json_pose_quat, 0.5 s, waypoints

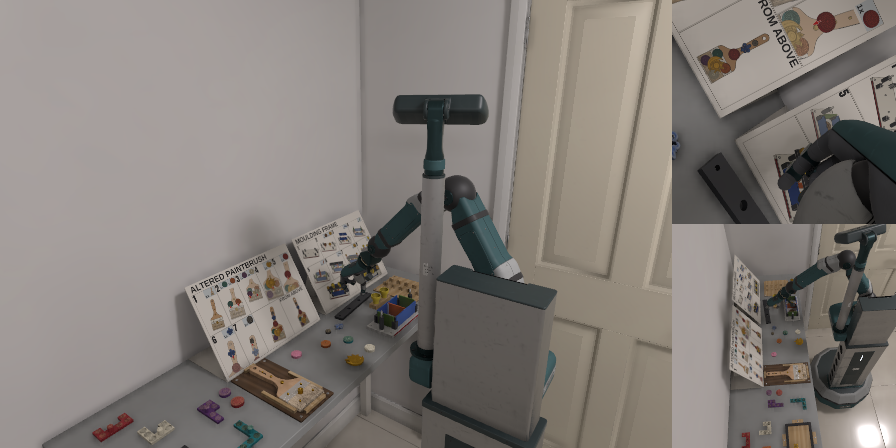R 161 571 105, 26 4 -96, -17 99 0, 28, tips 15 17 124, 15 77 125, 6 44 75. Base. Camera -1021 -301 870, 74 59 -33, 62 -79 -3
{"arm": {"position": [0.161, 0.571, 0.105], "rotation": [0.135, -0.083, 0.987, 0.011], "gripper": 0.028, "thumb": [0.015, 0.017, 0.124], "index": [0.015, 0.077, 0.125], "middle": [0.006, 0.044, 0.075]}, "base": [0.000, 0.000, 0.000]}

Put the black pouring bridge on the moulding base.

{"arm": {"position": [0.214, 0.613, 0.061], "rotation": [0.134, -0.047, 0.990, 0.008], "thumb": [0.015, 0.016, 0.124], "middle": [0.006, 0.043, 0.074]}}
